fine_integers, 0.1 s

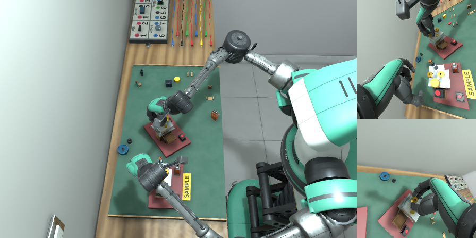R 585 -160 147, 0 0 -100, 77 -63 0, 16, tips 15 31 124, 24 62 125, 6 61 125, -10 43 56, -22 41 51. L 606 76 183, 0 0 -100, -50 87 0, 38, tips 15 -10 114, 15 -83 115, 6 -43 74, -10 -41 66, -22 -39 60. Base. Camera 488 522 1157, 2 -57 -82, -100 -2 0
58475,-15989,14729,28364,13469,-4,1555,1477,3091,12449,2370,6158,12502,607,6135,12532,-1016,4341,5578,-2193,4146,5068,60563,7634,18275,-8094,30351,-36,3784,1534,-1031,11413,1511,-8286,11494,632,-4344,7419,-978,-4071,6625,-2152,-3879,5972,0,0,0

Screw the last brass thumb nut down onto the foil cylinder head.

58406,-15993,14886,24265,19933,-1,1768,1477,2991,12449,2375,6340,12508,614,6156,12501,-1028,4368,5559,-2153,4147,5067,60533,7574,18296,-8093,30345,-24,3792,1528,-1025,11412,1514,-8248,11500,634,-4360,7360,-981,-4077,6631,-2131,-3875,5974,1,10,5
